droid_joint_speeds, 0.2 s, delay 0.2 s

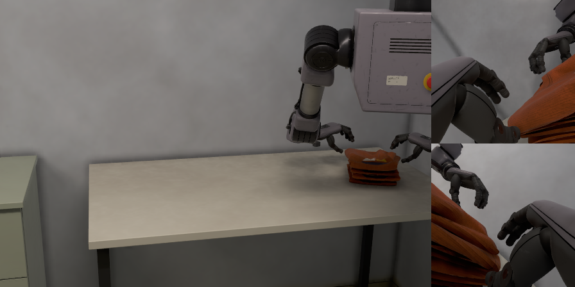R joints 27 7 60 89 -61 -89, 623 -108 86, 38 60 -71, 38 60 71, 50, tips 15 15 124, 23 79 125, 5 79 125, -14 80 121, -35 80 110. L joints 30 6 59 88 -63 -88, 635 98 106, 36 -62 -70, -35 61 -71, 45, tips 15 -17 125, 23 -77 126, 5 -77 126, -13 -77 122, -34 -78 109. Torso joints 528. Base. Camera -1541 258 730, 95 16 -28, 17 -99 1

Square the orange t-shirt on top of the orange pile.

[-0.02, -0.03, 0.06, -0.05, 0.01, 0.08, 0.48, 0.000, 0.000, 0.000, 0.000, 0.000, 0.000, 0.000, 0.000, 0.000, 0.000, 0.000, 0.000, 0.000, 0.000, 0.000, 0.00, -0.04, -0.04, -0.02, 0.02, -0.04, 0.53, 0.000, 0.000, 0.000, 0.000, 0.000, 0.000, 0.000, 0.000, 0.000, 0.000, 0.000, 0.000, 0.000, 0.000, 0.000, 0.000, 0.000, 0.000, 0.00]
